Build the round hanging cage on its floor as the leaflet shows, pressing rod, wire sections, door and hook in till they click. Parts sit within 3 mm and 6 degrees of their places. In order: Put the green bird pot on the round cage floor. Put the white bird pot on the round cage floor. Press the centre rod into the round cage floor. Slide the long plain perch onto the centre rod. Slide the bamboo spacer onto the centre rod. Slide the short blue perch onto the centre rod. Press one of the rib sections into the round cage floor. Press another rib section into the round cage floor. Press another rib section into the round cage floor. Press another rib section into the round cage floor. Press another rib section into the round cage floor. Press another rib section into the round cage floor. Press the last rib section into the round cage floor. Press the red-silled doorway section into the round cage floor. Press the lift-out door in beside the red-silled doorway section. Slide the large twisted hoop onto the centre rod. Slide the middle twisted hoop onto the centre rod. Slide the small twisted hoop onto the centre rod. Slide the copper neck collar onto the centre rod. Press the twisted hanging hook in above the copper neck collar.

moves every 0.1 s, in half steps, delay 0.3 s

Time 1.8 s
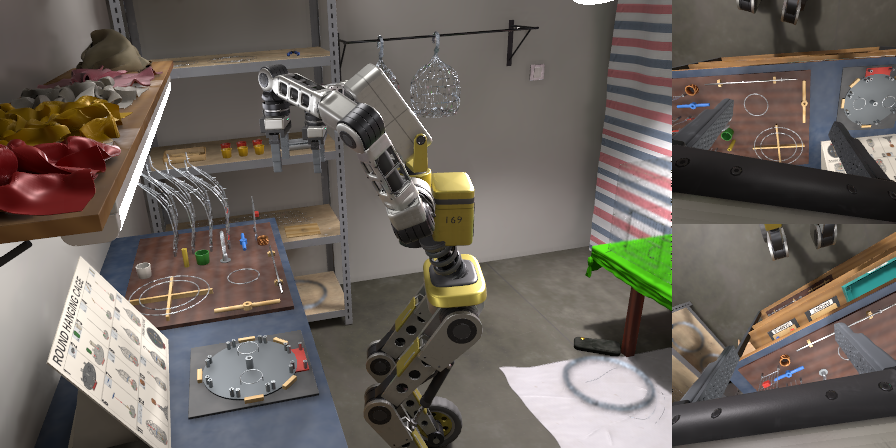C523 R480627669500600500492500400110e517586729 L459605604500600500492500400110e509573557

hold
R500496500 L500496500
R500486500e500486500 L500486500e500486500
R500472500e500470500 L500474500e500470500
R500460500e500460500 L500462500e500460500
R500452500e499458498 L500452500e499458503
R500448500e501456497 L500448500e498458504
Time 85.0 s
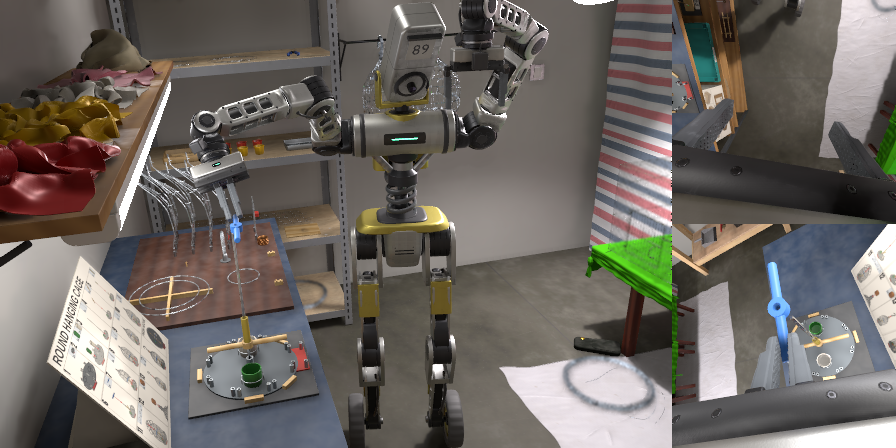C523 R441609523530575441405522480010e482562598 L576569577500600500600500498110e619537630

R484508509500496496500
R493512504501498497500
R500518500500498500500
R500528500
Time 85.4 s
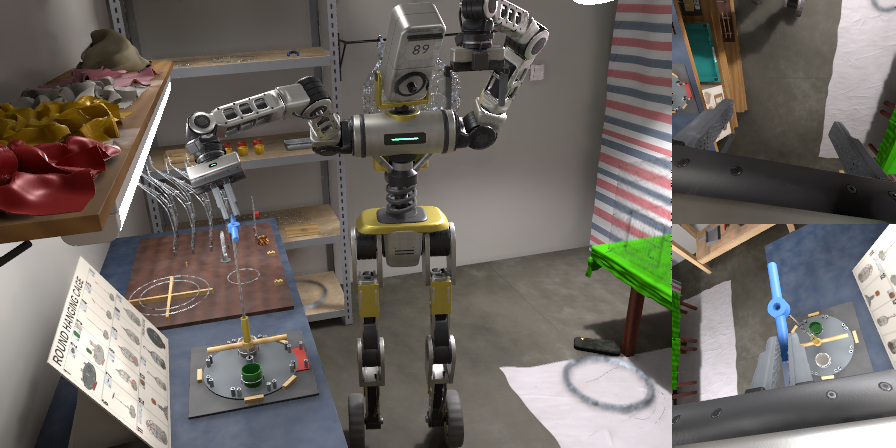C523 R439610525533574441405524477010e480562599 L576569577500600500600500498110e619537630

R501546502
R502564499
R502576499e497524486
R500582500e492526486
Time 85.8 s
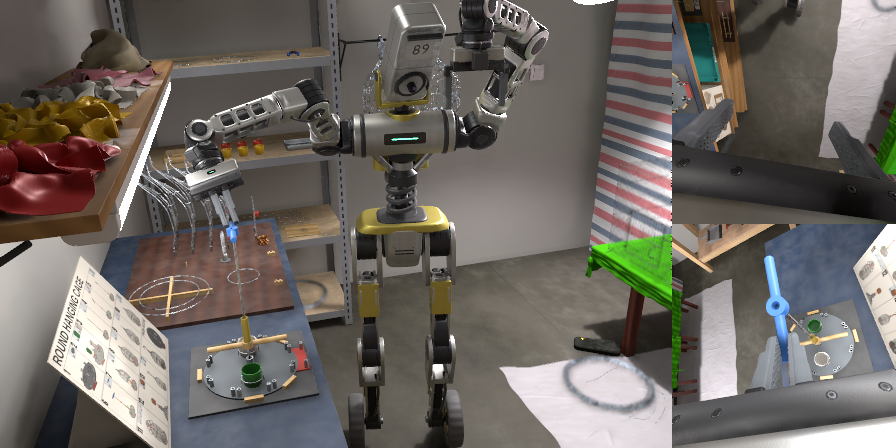C523 R438614525533574441406524476011e479564598 L576569577500600500600500498110e619537630

R501594502e493536483
R500626500e492552477
R497644499e491562475
R492642498e489564476
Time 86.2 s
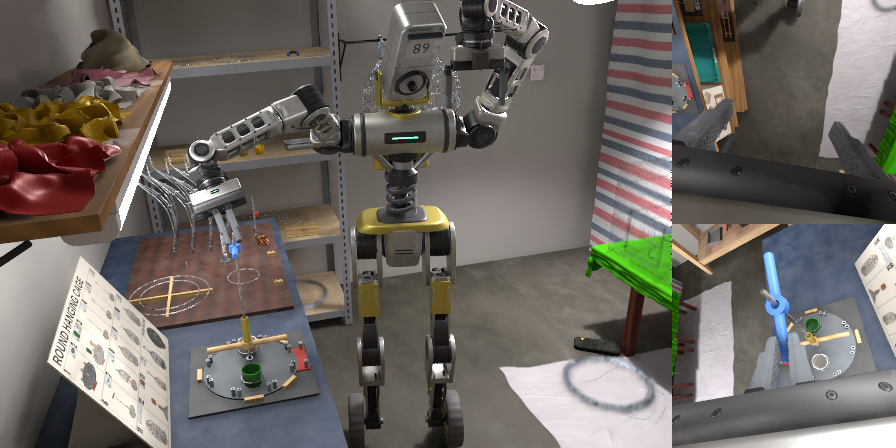C523 R438625525533571438406523476012e478567596 L576569578500600499600500498110e619537630

R498602492e489556481
R501554502e499540487
R502522503
R500504500
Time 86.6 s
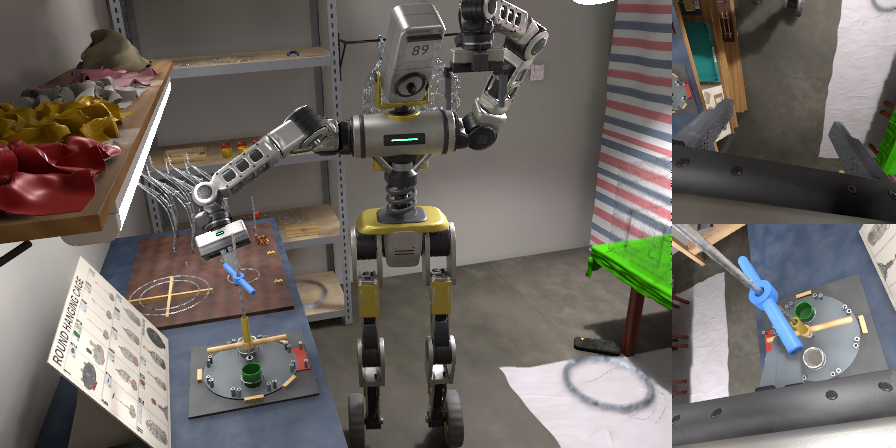C523 R438651524534574442406525476000e476578591 L575570576500600500600500498110e619538630

hold
hold
R495500499499484510528
R488504495497466523500
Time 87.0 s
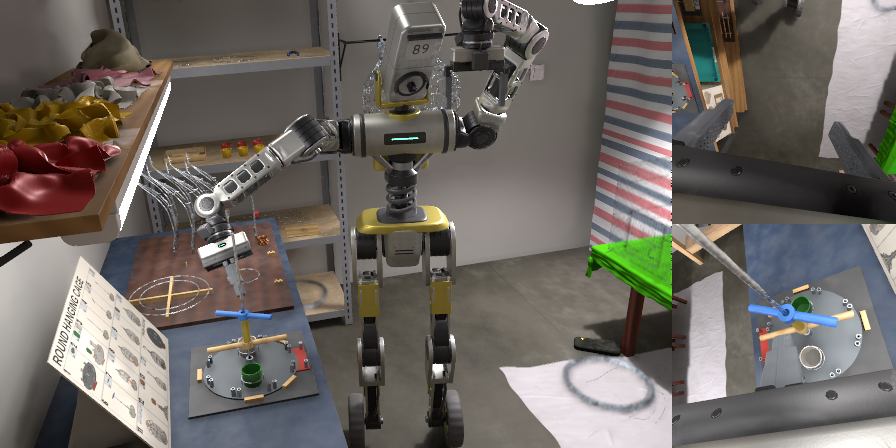C523 R438656525534574441406524476000e476583590 L576569577500600500600500498110e619537630

R483506494494454529500
R481506495491450533500
R480504493487448533500
R480502493482446533500
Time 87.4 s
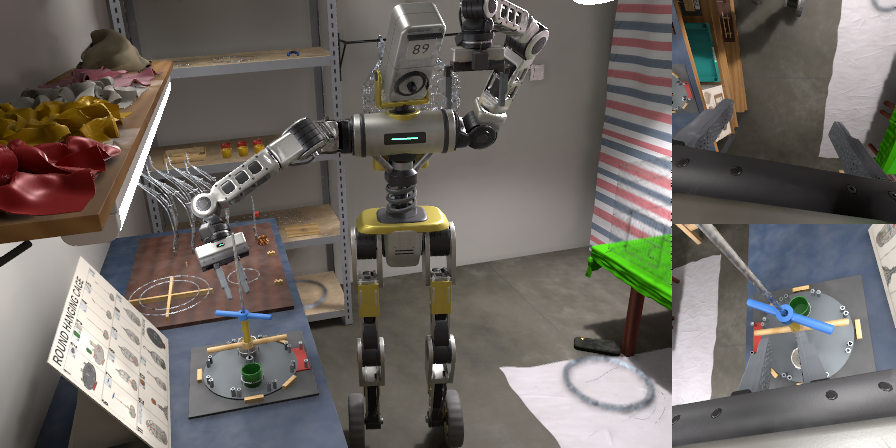C523 R437656524535577446409513460028e475585589 L576569577500600500600500498110e619537630

R479504491478448531500
R481502490477450529500e466512506
R481502490475450526500
R482500489472450523500
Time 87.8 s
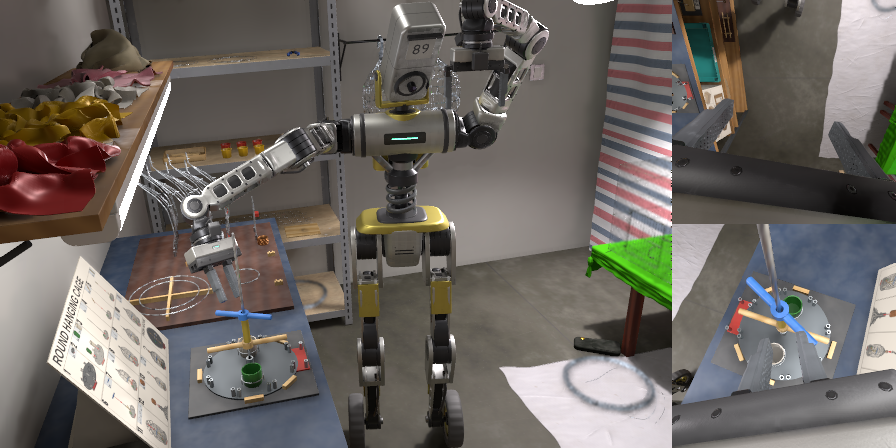C523 R432657523536580451432487428028e470591589 L576569577500600500600500498110e619537630

R483502491473456518500
R486500492477464513500
R493500495485478506500
hold
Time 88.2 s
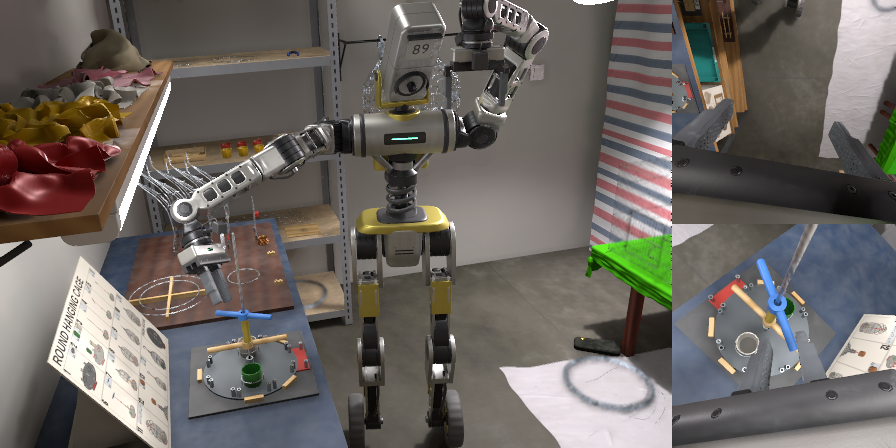C523 R428657521539577450467461414028e462595591 L576569577500600500600500498110e619537630

R502500499500500500500
hold
R500502500
R504514495500502500500
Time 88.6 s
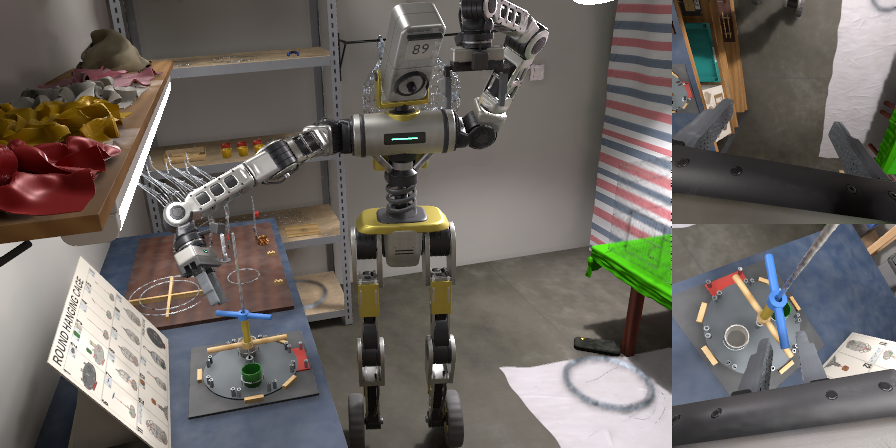C523 R427657520543575449481453414028e456598593 L576569577500600500600500498110e619537630

R511526487
R512530481500502500500
R512526481
R508516491
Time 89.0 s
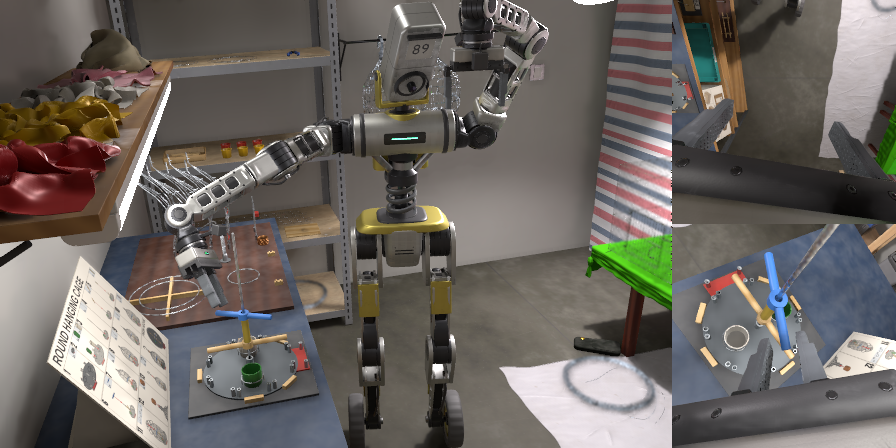C523 R428659519542575449480453414028e457599593 L576569577500600500600500498110e619537630

R502506496
hold
R500500500
hold
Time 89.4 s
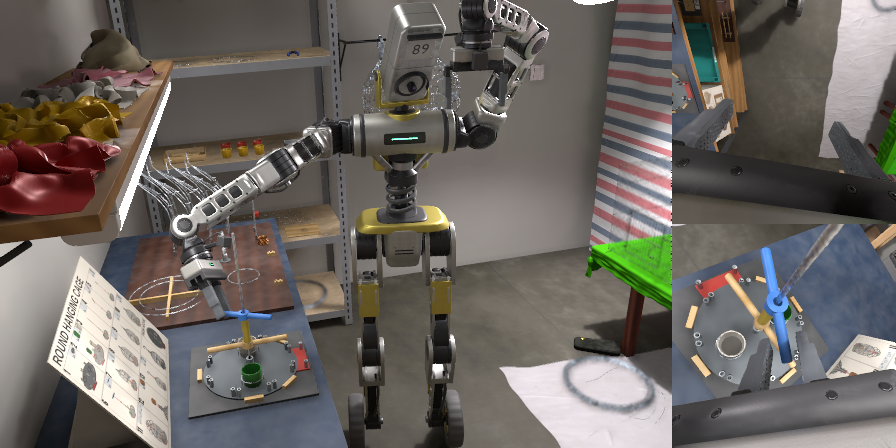C523 R430664516542575449479453414028e457604593 L576569577500600500600500498110e619537630

R502500499500500500472
hold
hold
hold
hold
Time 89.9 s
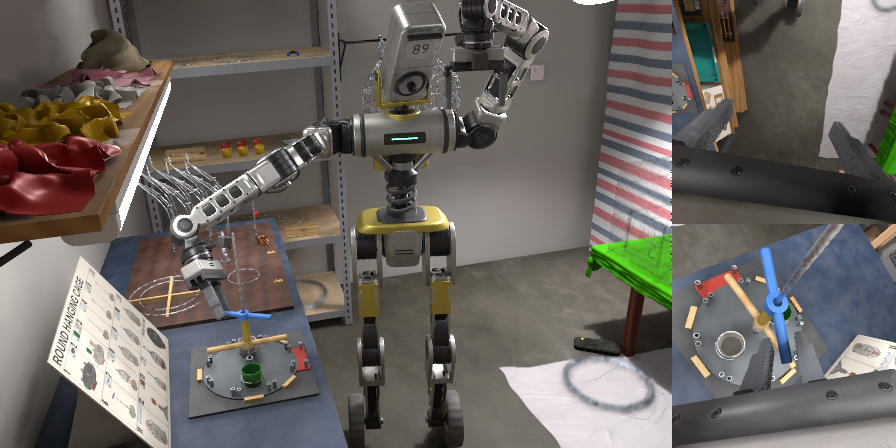C523 R430664516542575449479453414011e457604593 L576569577500600500600500498110e619537630

hold
R500500504500512500500
R501498509500526500500
R504498511500534500500
R505498513500538500500e561450486
R505500513503540501500
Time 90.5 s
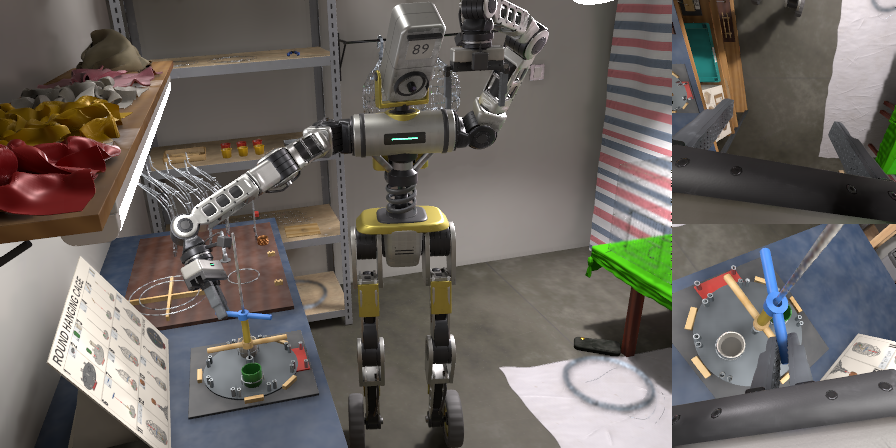C523 R430664516541575447476453415010e459602592 L575569577500600500600500498110e619537630

R508500514503540501500
R508502514500538500500
R508502514500538500500e566492494
R509502511500540500500
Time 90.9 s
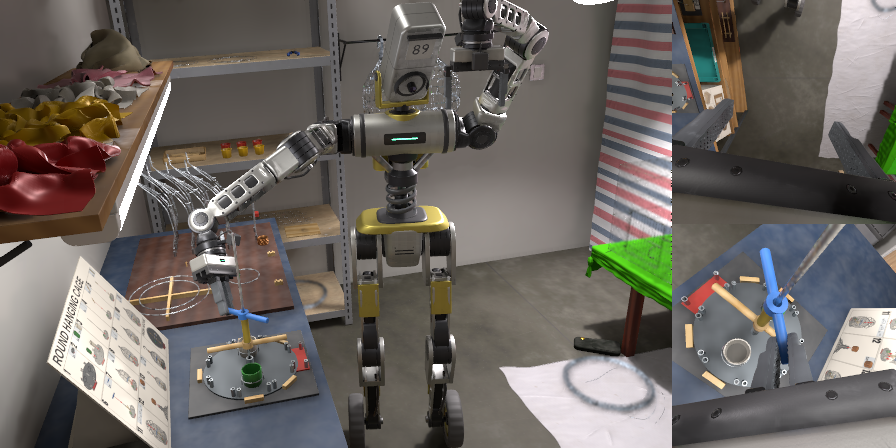C523 R431663519524575438454453425010e472592589 L576569577500600500600500498110e619537630

R509500508500540500500
R512500509500538500500
R512500509500538500500
R511500507500540500500
